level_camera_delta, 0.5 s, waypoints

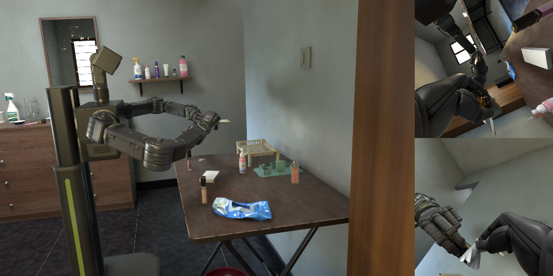R 13 248 1447, 31 39 87, 32 -90 30, 0, tips 13 34 105, 14 45 106, 5 36 58, -8 35 51, -18 34 46. L -8 275 1485, 81 25 -52, 51 13 85, 14, tips 12 -24 105, 20 -50 106, 4 -51 106, -9 -36 47, -18 -35 43. Base. Camera 1252, -1 22 98, 100 6 0

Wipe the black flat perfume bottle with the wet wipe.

R495504500490494495500t500507498i501492498m500500500r500500500l500500500 L499502498534509474486t501481494i498508497m500510496r500501500l501501501 B500500500
